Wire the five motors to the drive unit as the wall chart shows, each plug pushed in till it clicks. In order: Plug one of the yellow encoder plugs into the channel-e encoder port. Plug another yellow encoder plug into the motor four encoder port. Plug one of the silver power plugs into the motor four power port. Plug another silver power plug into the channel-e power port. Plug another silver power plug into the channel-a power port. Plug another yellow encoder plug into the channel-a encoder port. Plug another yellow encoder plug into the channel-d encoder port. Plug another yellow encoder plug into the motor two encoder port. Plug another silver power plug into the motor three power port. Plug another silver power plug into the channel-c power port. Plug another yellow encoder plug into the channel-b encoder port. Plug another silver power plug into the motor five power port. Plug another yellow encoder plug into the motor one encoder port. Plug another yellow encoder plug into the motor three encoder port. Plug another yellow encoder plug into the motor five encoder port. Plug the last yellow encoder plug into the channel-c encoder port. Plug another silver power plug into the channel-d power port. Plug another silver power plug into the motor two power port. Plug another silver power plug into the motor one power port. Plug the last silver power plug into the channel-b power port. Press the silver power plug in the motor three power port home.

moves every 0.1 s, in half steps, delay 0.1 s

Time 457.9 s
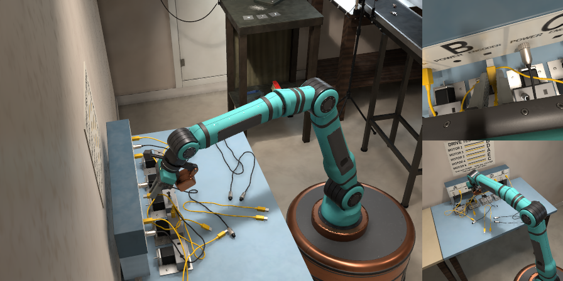C536 R434778559448585490480499598014

R486498497
R486498497
R486496499
R488496500
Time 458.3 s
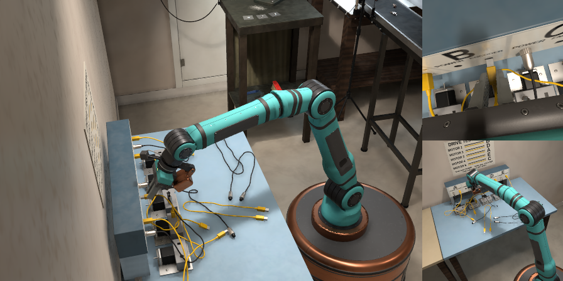C536 R432779558449585490480499598014

R488498500
R486498499
R484498499
R484498499
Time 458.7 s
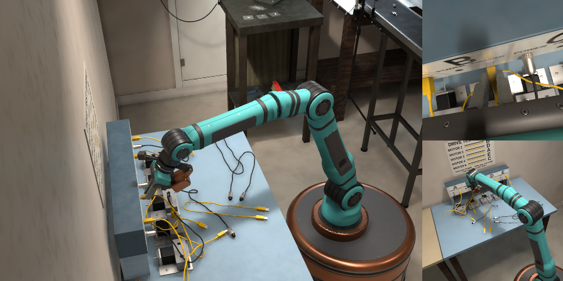C536 R430778558449586490479499598014

R482498498
R480498498
R478498497
R478498497
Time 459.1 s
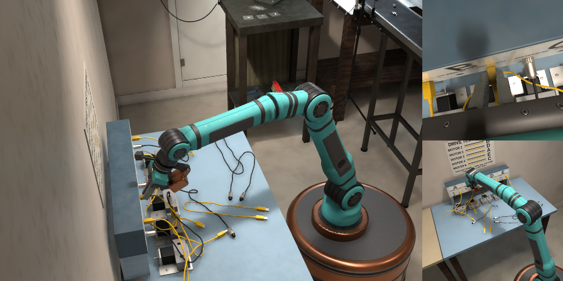C536 R429778557450586491479499598014

R500498502500500502500
hold
hold
R500498502499500504500
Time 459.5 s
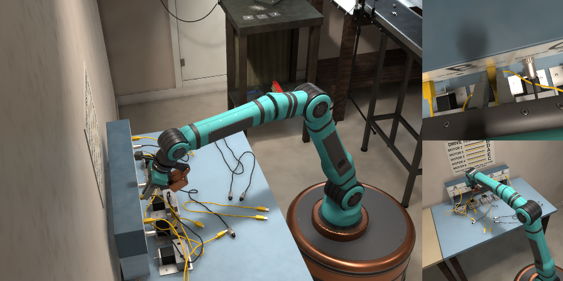C536 R429778557451586490479499598014

hold
hold
R502496502500500500500
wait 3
R502496502500500500518
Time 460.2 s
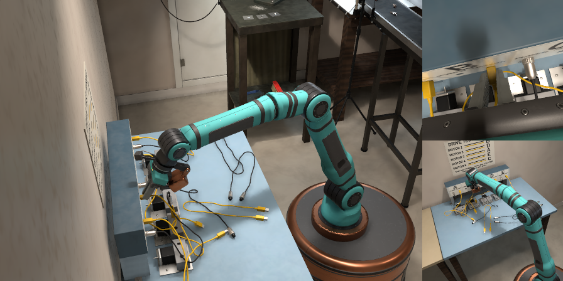C536 R429778557451586490479499598014

hold
hold
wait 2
R506488501497500503500
R512478503496500507500
